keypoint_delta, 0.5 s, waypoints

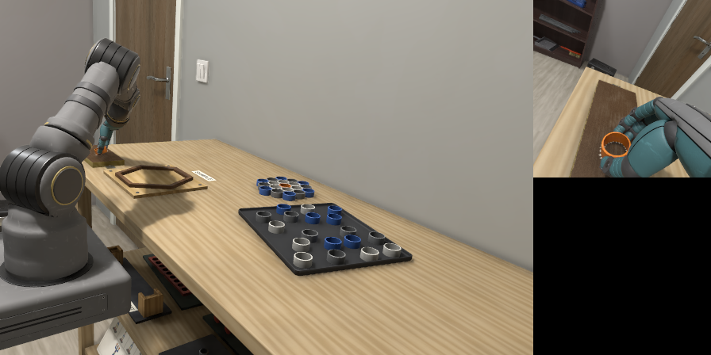R -456 334 1261, -30 95 -8, -26 0 97, 28, tips 13 19 104, 18 59 105, 3 60 105. Base. Camera 374, 3 28 96, 100 -10 0

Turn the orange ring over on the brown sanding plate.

R529522508441473499448473471t500509498i500494499m501497499 B500500500
